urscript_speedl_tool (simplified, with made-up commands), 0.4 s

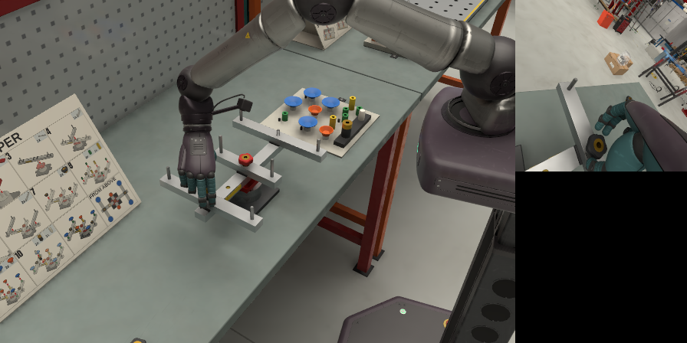R -112 787 842, -1 100 0, 6 0 -100, 41, tips 15 19 124, 24 75 125, 6 75 125, -10 41 66, -22 39 59. Base. Camera 909, 0 65 76, 100 0 0

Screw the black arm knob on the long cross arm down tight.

speedl(in_tool([0.000, 0.001, 0.000, 0.01, 0.01, -1.58]), a=5)
rq_move(147)
set_thumb([0.001, 0.003, 0.001])
set_index([0.000, 0.000, 0.000])
set_middle([0.000, 0.000, 0.000])
set_ring([0.000, 0.000, 0.000])
set_little([0.000, 0.000, 0.000])
set_base([0.000, 0.000, 0.000])
